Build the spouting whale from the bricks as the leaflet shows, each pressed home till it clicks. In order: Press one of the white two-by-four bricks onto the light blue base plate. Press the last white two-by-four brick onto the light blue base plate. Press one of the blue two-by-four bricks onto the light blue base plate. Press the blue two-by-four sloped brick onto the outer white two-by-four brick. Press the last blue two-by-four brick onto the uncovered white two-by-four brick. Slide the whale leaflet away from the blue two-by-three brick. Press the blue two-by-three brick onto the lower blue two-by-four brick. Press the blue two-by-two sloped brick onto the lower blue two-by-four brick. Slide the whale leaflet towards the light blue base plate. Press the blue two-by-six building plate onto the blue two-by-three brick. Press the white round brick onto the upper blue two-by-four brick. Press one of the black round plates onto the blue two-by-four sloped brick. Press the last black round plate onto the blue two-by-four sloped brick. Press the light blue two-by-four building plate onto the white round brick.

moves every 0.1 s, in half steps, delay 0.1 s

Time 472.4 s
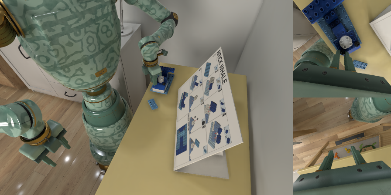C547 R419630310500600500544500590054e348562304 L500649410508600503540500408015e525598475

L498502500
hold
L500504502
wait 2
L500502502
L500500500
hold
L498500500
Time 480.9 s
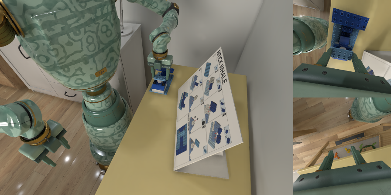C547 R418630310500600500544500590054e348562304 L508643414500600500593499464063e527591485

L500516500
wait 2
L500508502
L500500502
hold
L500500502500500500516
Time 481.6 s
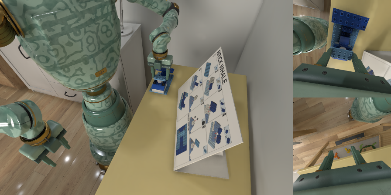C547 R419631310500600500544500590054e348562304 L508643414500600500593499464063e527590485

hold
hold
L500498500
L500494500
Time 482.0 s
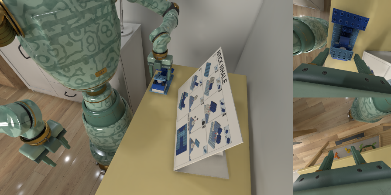C547 R419630310500600500544500590054e348562304 L508643414500600500593500464079e527590485

L506476503
L519454509e515474506
L548440521
L578436535
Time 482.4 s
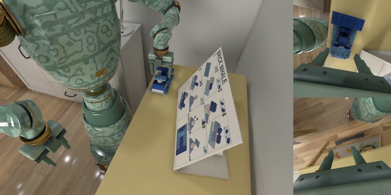C547 R419630310500600500544500590054e348562304 L510638415501600500593499464079e529587486

L595436543
L597442543
L587450540
L572460534
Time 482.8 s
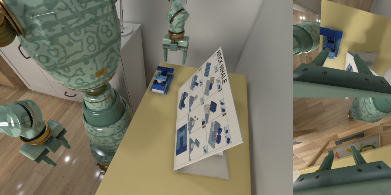C547 R419630310500600500544500590054e348562304 L529625424500600500593500464079e533568496

L555468526
L538478517
L521490509500500498500
hold
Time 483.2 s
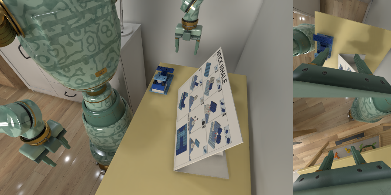C547 R419630310500600500544500590054e347562304 L541618429499600500593500464079e533557501

hold
hold
hold
hold
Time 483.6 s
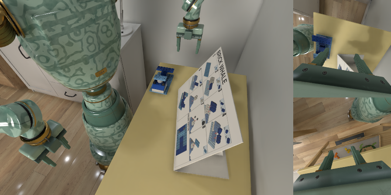C547 R419630310500600500544500590054e348562304 L542618430500600500593500464079e533556502

hold
L498500500
hold
hold
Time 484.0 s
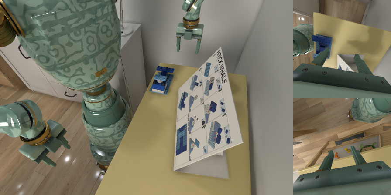C547 R419630310500600500544500590054e348562304 L542618430500600500593500464079e533557502

hold
hold
hold
hold
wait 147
done
